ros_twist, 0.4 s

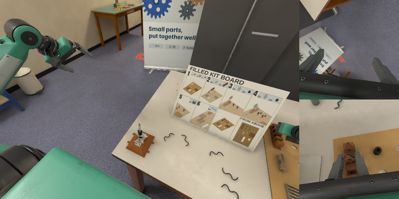R 721 -404 838, 70 -3 -71, -3 -100 1, 26. L 490 549 1096, 65 -6 -76, -53 67 -51, 110. Base. Camera 129 35 1386, 65 30 -70, 42 -91 0

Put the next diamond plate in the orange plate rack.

right_twist: {linear: {x: 0.000, y: 0.000, z: -0.007}, angular: {x: 0.00, y: 0.00, z: 0.00}}
right_gripper: {position: 0.000}
left_twist: {linear: {x: 0.000, y: 0.000, z: 0.000}, angular: {x: 0.00, y: 0.00, z: 0.00}}
left_gripper: {position: 0.110}
cmd_vel: {linear: {x: 0.000, y: 0.000}, angular: {z: 0.000}}
